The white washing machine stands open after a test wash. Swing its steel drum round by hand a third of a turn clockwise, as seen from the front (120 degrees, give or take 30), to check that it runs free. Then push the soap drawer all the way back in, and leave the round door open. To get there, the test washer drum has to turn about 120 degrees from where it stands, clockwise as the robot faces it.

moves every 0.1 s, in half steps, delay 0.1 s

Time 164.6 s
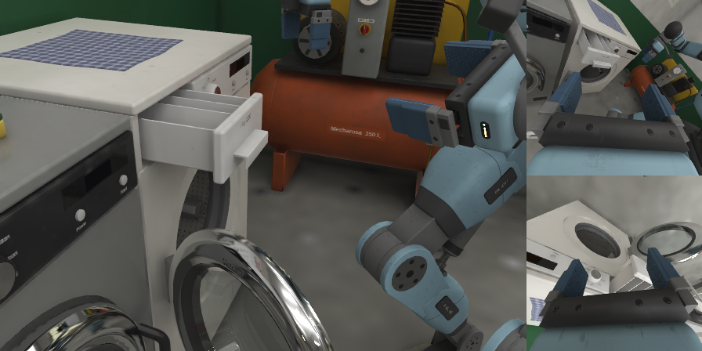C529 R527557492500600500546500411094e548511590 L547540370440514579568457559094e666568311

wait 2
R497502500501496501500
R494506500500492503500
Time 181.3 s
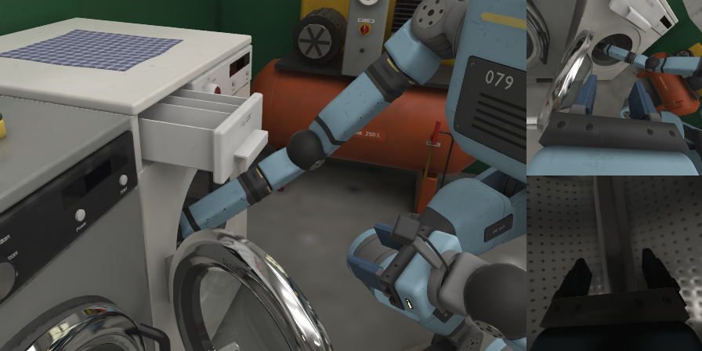C529 R414695478413535465515586549080e537628518 L541600379440526575563458565051e656628310

R561456543503494511500 L462476587477490480500e386494533
R575448543503492517500 L464474588477490480486
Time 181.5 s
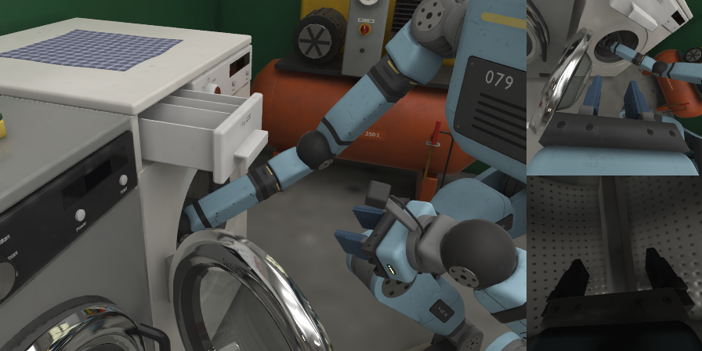C529 R419690482413533465513586549094e543632526 L536597389440536571558459570037e645627312

R585446539503492520500 L465472589479490479500
R591446533504492521500 L465472589477488478487
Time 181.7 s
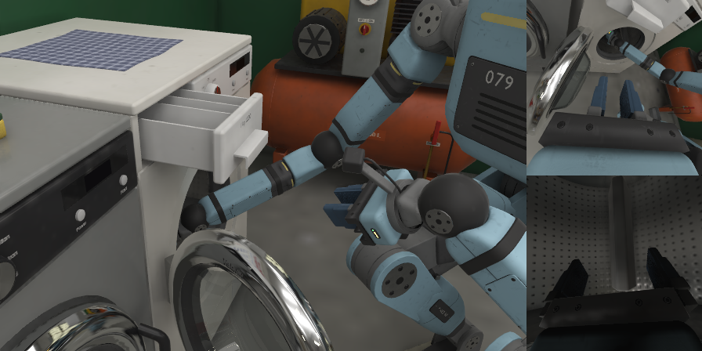C529 R428685487412528462505586551094e554635535 L532594398440547565552461576023e632626316

R595448526504492524500 L465472589476488479500
R596450519504492524500 L465470589477488480490
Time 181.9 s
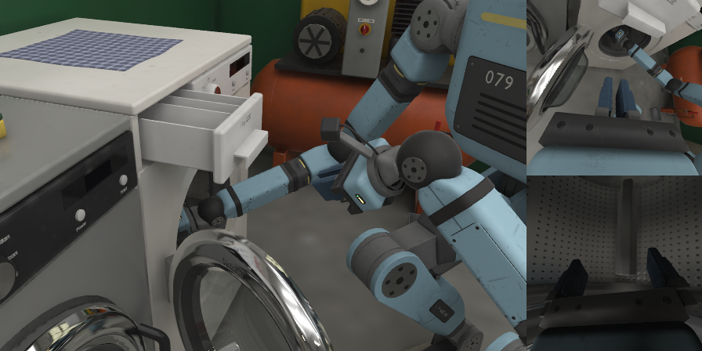C529 R439679490411522460497585553094e566638542 L529591409442557558545464582010e618623323

R599454513504490524500 L464472588477488480500
R600456509504490524500 L461474585476488479500
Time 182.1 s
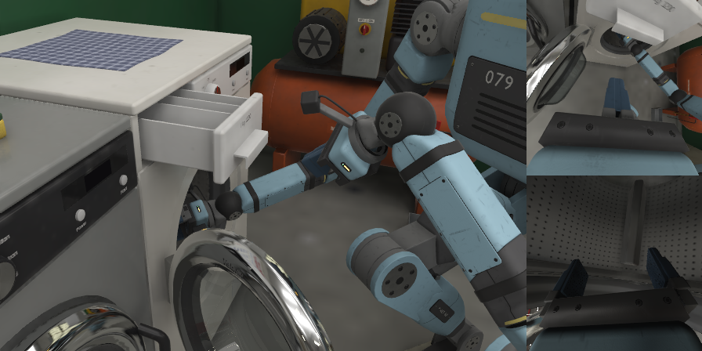C529 R450673492411515458488583554094e578640547 L525588419444566550539468586000e604618330

R602458505504492524500 L458478579476486476500
R605460502504492524500 L455482571477486478500
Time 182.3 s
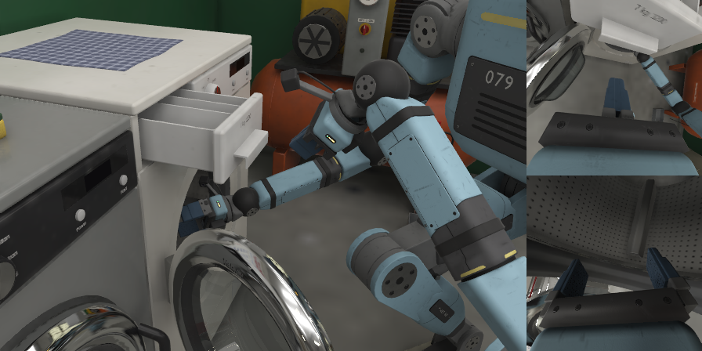C529 R461669493411508455479581555094e589640551 L520585428448575540532474591000e592610339

R606466498506492523500e596492519 L452488554479488482500e430420554
R603470495504492521500 L449496537483490486500e446424534
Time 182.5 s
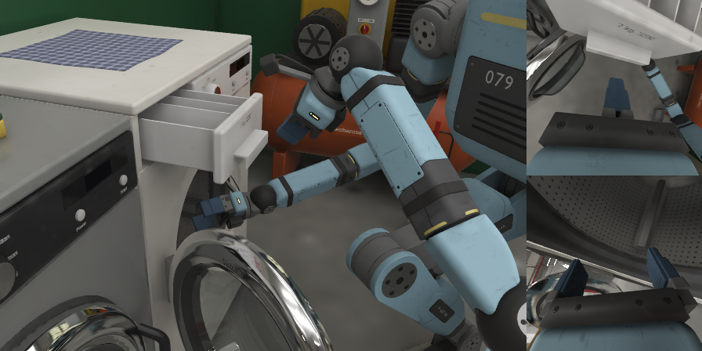C529 R472664493412502453471577556094e600640552 L515584435452582531525479594000e582602348

R595474492503494517500 L448500524
R582480491503496514500 L449500517
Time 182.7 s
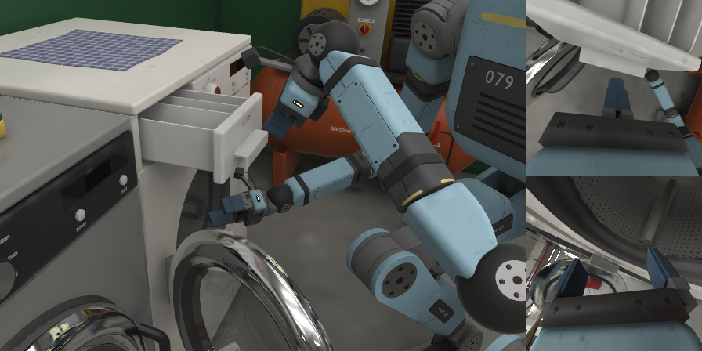C529 R483661493413496450464574557094e610639555 L509583439455586524521484596000e576594352

R558488493503498508500 L449500514503500503500
R534494494501498504500 L448500516503500506500e485472510
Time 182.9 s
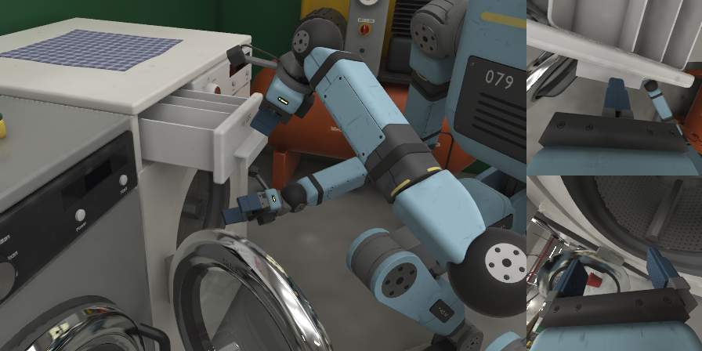C529 R492659492414493449460572558094e619637554 L504583441455586524521484596000e574590355

R514498497 L439502516503502506500e480458506
R504500499 L431500519503502506500e482462521
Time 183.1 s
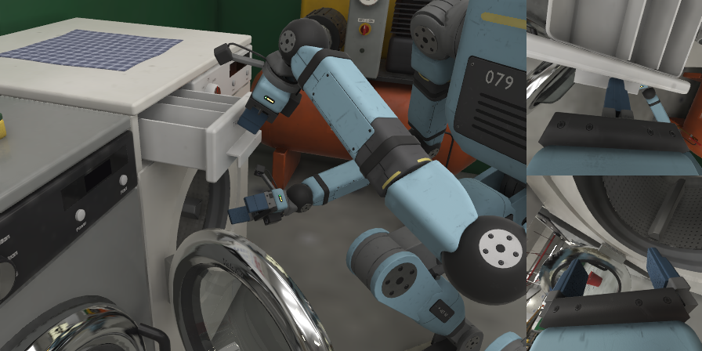C529 R495659491414493449459571558094e622637554 L498583443454585525521484596000e572587357

R500500500499500501500 L424500523504500507500e482466535
L420500525504500507500e479452533
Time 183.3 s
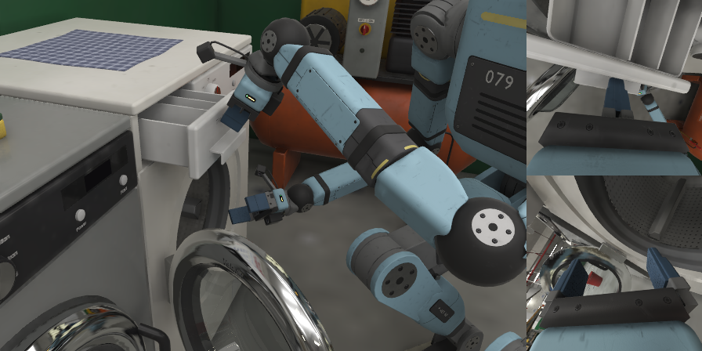C529 R495659491415493449459571558094e623637554 L490583445452584526522483596000e570583359

L421500523504500507500e479454538
L427500523e486464545
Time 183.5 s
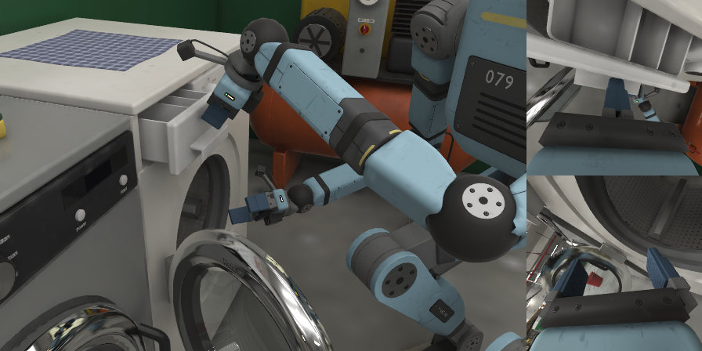C529 R495659491414492449459571557094e623637554 L481583448451583527522482596000e567578363

L442500519504500504500e488464535
L459500513e492464520
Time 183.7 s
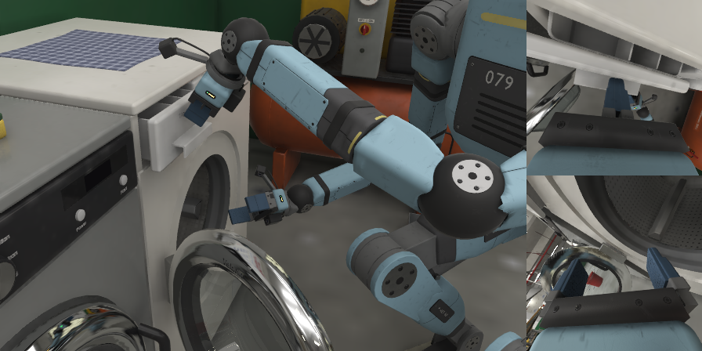C529 R495659491415492449459571557094e623637554 L473583451450582528522482596000e565573369

L472500506501500504500e494478514
L479500504e497490514
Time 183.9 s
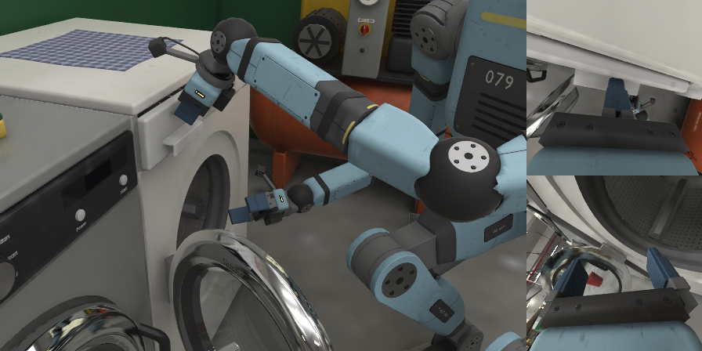C529 R495659491415492449459571557094e623637554 L469583452449581528523481596000e564569372

L484500504e499494513
L486500503501500501500e497494511
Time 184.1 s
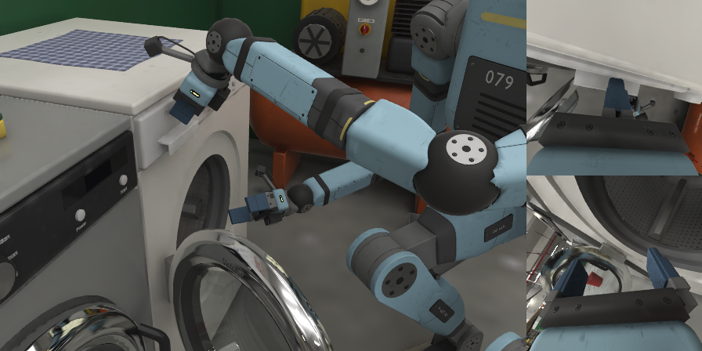C529 R495659491415492449459571557094e623637554 L467583452448581528523481595000e564568373

L489500503e499492507
L489500503e499486504
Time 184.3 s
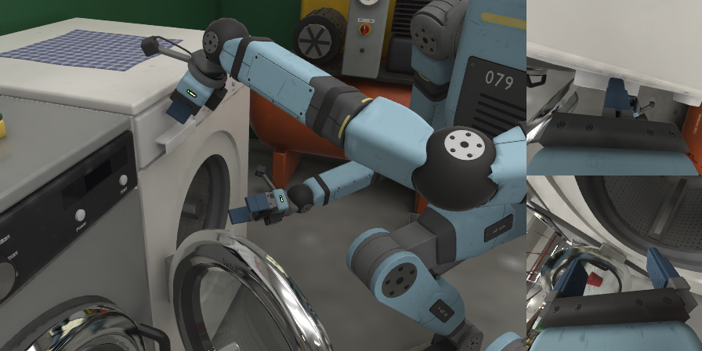C529 R495659491415492449459571557094e623637554 L466583453448580529523481595000e564567375

R500502500 L487500504e499488507
Le497490509
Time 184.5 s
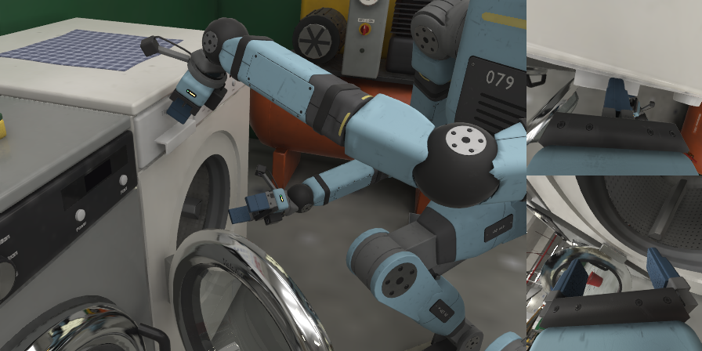C529 R495658491415492449459571557094e623637554 L466583453448581529523481595000e564566374

hold
hold
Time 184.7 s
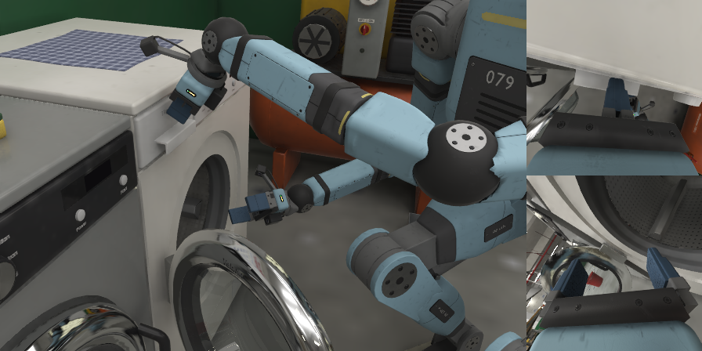C529 R495658491415492449459571557094e623637554 L466583453449581529523481595000e563565374

L487500504501500504500
hold
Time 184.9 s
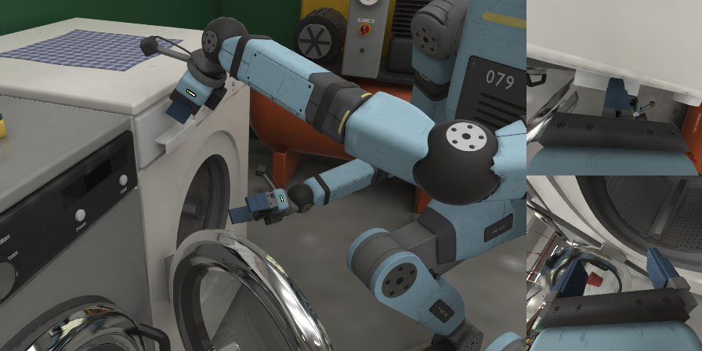C529 R495658491415492449459571557094e623637554 L466583453449581529523481595000e563565374

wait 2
R500504500
hold
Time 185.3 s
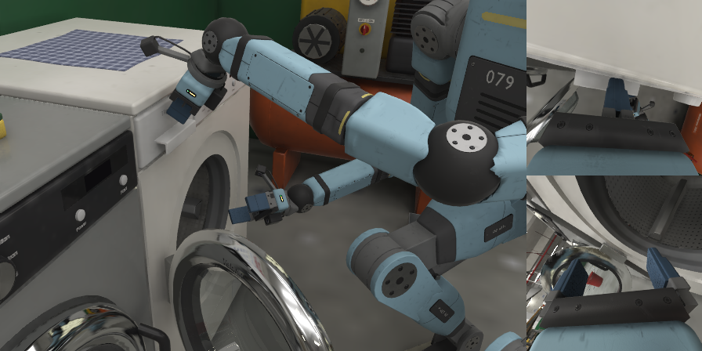C529 R495658491415492449459571557094e623637554 L466583453448581529523481595000e563565374

hold
hold
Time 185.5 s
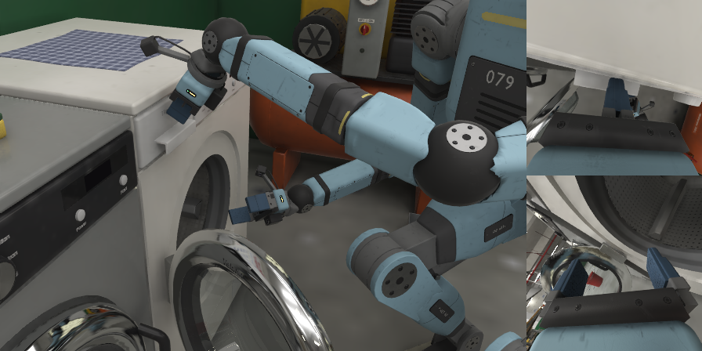C529 R495659491415492449459571557094e623637554 L466583453448581529523481595000e563565374

L496498501
L508494497500500503540
L537488488500500503540
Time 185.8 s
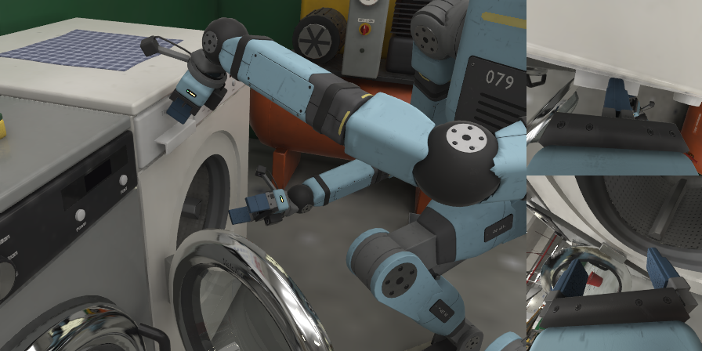C529 R495659491415492449459571557094e623637554 L466583453448581529523481595000e563565374

R500500500 L561484481501500501540
L575482475503500500540
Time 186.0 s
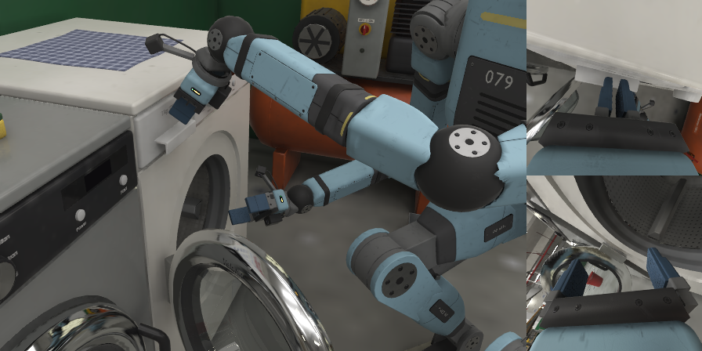C529 R495659491415492449459571557094e623637554 L470582452447580529523481595021e564566370

L582480474500500500540
L579480474499500499534
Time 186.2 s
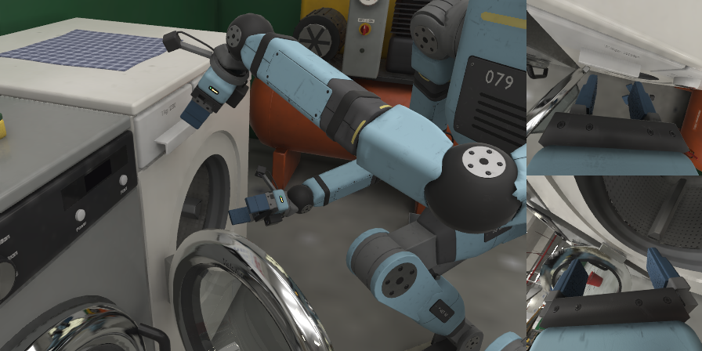C529 R495659491415492449459571557094e623637554 L478580449447580529523480595060e565568362

L569484478
L549490484
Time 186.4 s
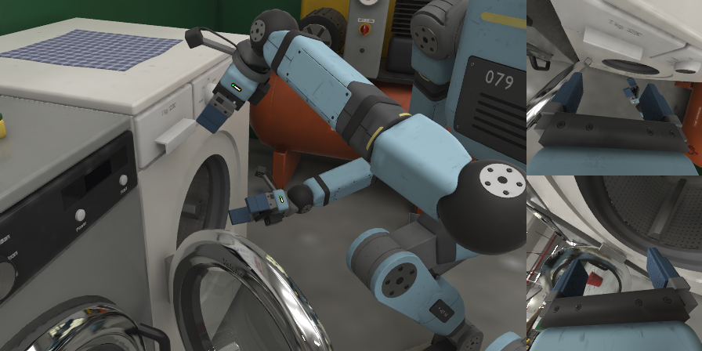C529 R495659491415492449459571557094e623637554 L487578446447580529523481595094e567569354

L532494490
L516496496
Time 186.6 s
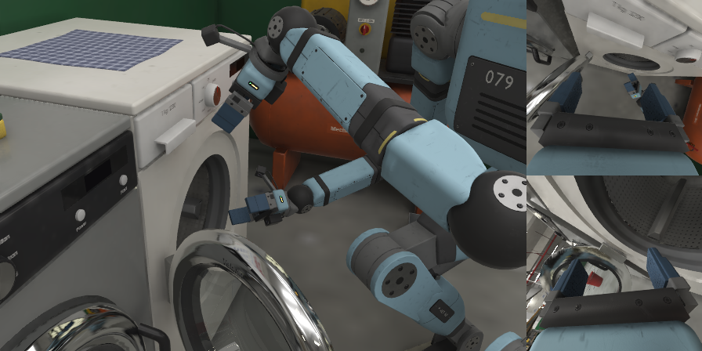C529 R495659491415492449459571557094e623637554 L492576444447580529523481595094e568570350

L504498499500500500500
hold
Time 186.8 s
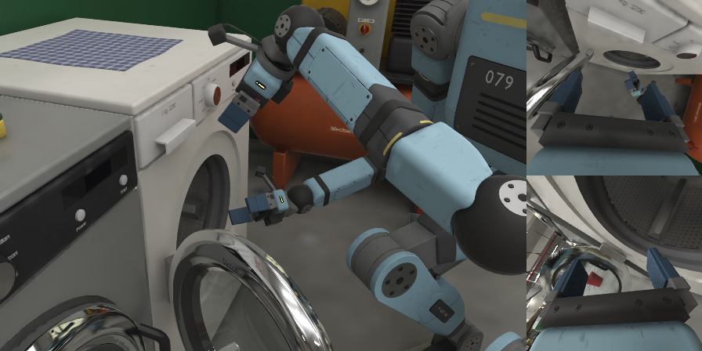C529 R495659491415492449459571557094e623637554 L494576444447580529523481595094e568570349

hold
hold
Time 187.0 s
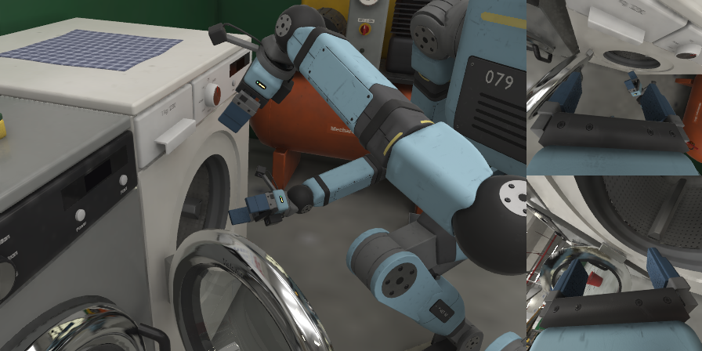C529 R495659491415492449459571557094e623637554 L494576444447580529523481595094e568570349

hold
hold
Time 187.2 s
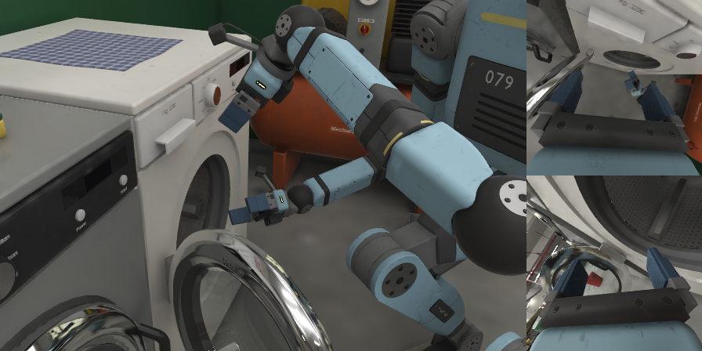C529 R495659491415492449459571557094e623637554 L494576444447580529523481595094e568570349

hold
hold
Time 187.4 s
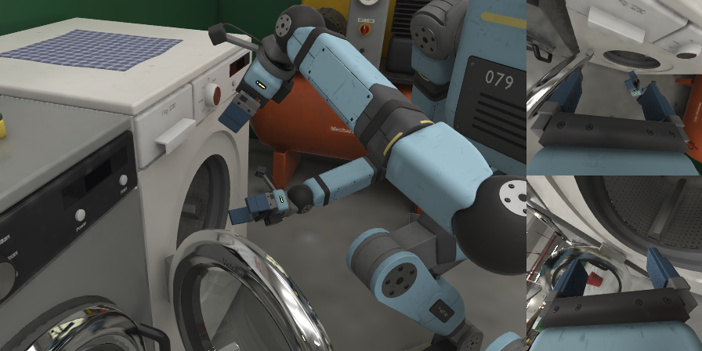C529 R495659491415492449459571557094e623637554 L494576444447580529523481595094e568570349

hold
hold
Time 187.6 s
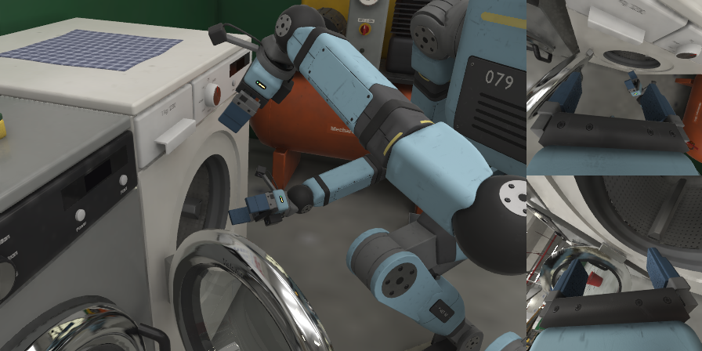C529 R495659491415492449459571557094e623637554 L494576444447580529523481595094e568570349

done
